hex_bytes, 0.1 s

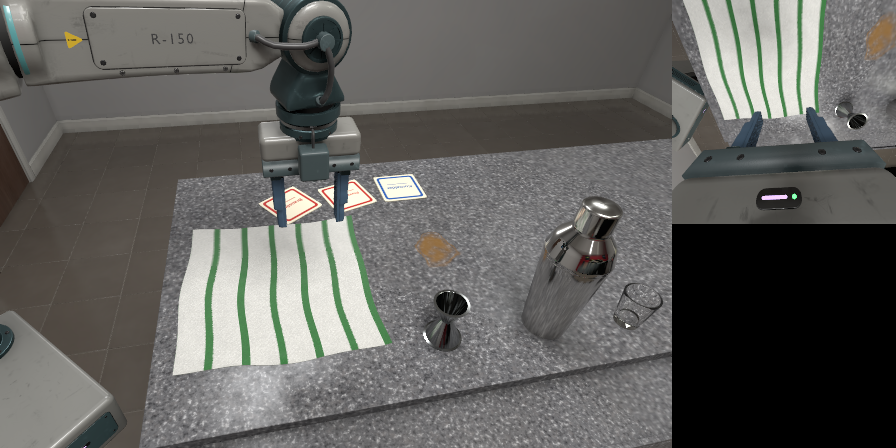R -23 336 441, 1 100 0, 98 -1 19, 63. Camera 518, 2 63 78, 100 -3 0

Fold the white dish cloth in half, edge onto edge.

86F87E8E5800800800895
